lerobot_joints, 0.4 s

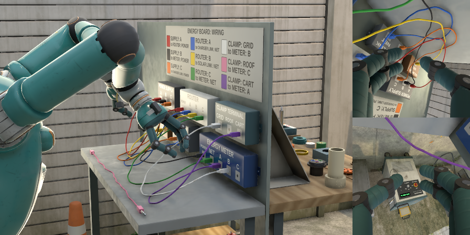R joints 144 66 -112 128 79 -93 67, 480 -250 173, 45 -51 -73, 88 39 27, 22, tips 0 -20 145, 12 19 147, -12 19 147. L joints 144 48 -97 119 89 -99 68, 466 110 213, 51 43 -74, -82 51 -27, 23, tips 0 21 145, 12 -19 146, -12 -19 146. Torso joints 424. Base. Camera 27 -1455 510, 34 92 -19, 94 -35 -1
{"right_j1.pos": 143.7, "right_j2.pos": 66.1, "right_j3.pos": -112.3, "right_j4.pos": 128.3, "right_j5.pos": 79.4, "right_j6.pos": -92.7, "right_j7.pos": 67.1, "right_grip.pos": 17, "right_thumb_x.pos": 0.0, "right_thumb_y.pos": -19.9, "right_thumb_z.pos": 145.2, "right_index_x.pos": 11.5, "right_index_y.pos": 19.0, "right_index_z.pos": 146.8, "right_middle_x.pos": -11.5, "right_middle_y.pos": 19.1, "right_middle_z.pos": 146.6, "left_j1.pos": 143.5, "left_j2.pos": 47.6, "left_j3.pos": -96.6, "left_j4.pos": 118.6, "left_j5.pos": 89.4, "left_j6.pos": -99.3, "left_j7.pos": 68.1, "left_grip.pos": 18, "left_thumb_x.pos": 0.0, "left_thumb_y.pos": 20.6, "left_thumb_z.pos": 145.2, "left_index_x.pos": 11.5, "left_index_y.pos": -19.3, "left_index_z.pos": 146.2, "left_middle_x.pos": -11.5, "left_middle_y.pos": -18.9, "left_middle_z.pos": 146.1, "t1.pos": 423.8, "forward.pos": 0.0, "left.pos": 0.0, "turn_left.pos": 0.0}

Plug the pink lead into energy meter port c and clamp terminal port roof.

{"right_j1.pos": 141.6, "right_j2.pos": 58.2, "right_j3.pos": -111.9, "right_j4.pos": 121.4, "right_j5.pos": 89.3, "right_j6.pos": -97.9, "right_j7.pos": 81.5, "right_grip.pos": 18, "right_thumb_x.pos": 0.0, "right_thumb_y.pos": -20.7, "right_thumb_z.pos": 146.1, "right_index_x.pos": 11.5, "right_index_y.pos": 19.3, "right_index_z.pos": 146.9, "right_middle_x.pos": -11.5, "right_middle_y.pos": 19.1, "right_middle_z.pos": 146.7, "left_j1.pos": 142.5, "left_j2.pos": 58.0, "left_j3.pos": -102.4, "left_j4.pos": 127.6, "left_j5.pos": 91.7, "left_j6.pos": -102.0, "left_j7.pos": 79.7, "left_grip.pos": 18, "left_thumb_x.pos": 0.0, "left_thumb_y.pos": 20.7, "left_thumb_z.pos": 145.2, "left_index_x.pos": 11.5, "left_index_y.pos": -19.4, "left_index_z.pos": 146.1, "left_middle_x.pos": -11.5, "left_middle_y.pos": -18.8, "left_middle_z.pos": 146.1, "t1.pos": 423.9, "forward.pos": -0.1, "left.pos": 0.0, "turn_left.pos": 0.0}
